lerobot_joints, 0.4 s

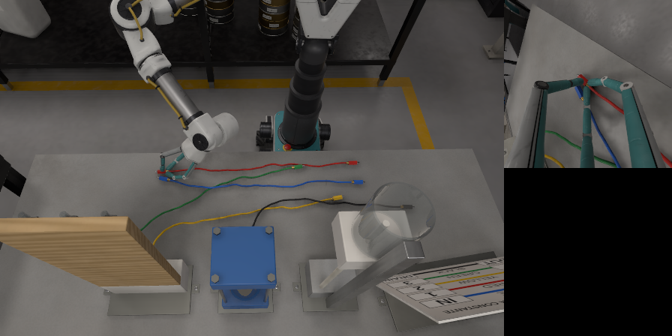R joints 86 60 -113 102 -131 93 136, 460 -492 792, 6 -67 -74, -7 74 -67, 9, tips 0 -17 200, 8 1 198, -7 1 198. Torso joints 354. Base. Camera 980 -196 1738, -50 -2 -87, -4 100 0
{"j1.pos": 85.9, "j2.pos": 60.5, "j3.pos": -112.8, "j4.pos": 102.1, "j5.pos": -131.4, "j6.pos": 92.6, "j7.pos": 136.1, "grip.pos": 5, "thumb_x.pos": 0.0, "thumb_y.pos": -16.7, "thumb_z.pos": 199.6, "index_x.pos": 8.0, "index_y.pos": 1.4, "index_z.pos": 198.2, "middle_x.pos": -7.5, "middle_y.pos": 1.5, "middle_z.pos": 198.1, "t1.pos": 354.4, "forward.pos": 0.0, "left.pos": 0.0, "turn_left.pos": 0.0}

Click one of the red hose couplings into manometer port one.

{"j1.pos": 89.0, "j2.pos": 62.3, "j3.pos": -112.1, "j4.pos": 105.3, "j5.pos": -131.5, "j6.pos": 94.0, "j7.pos": 131.9, "grip.pos": 5, "thumb_x.pos": 0.0, "thumb_y.pos": -16.6, "thumb_z.pos": 199.5, "index_x.pos": -7.5, "index_y.pos": 0.1, "index_z.pos": 193.0, "middle_x.pos": 7.4, "middle_y.pos": -0.2, "middle_z.pos": 192.7, "t1.pos": 354.4, "forward.pos": 0.1, "left.pos": 0.0, "turn_left.pos": 0.0}
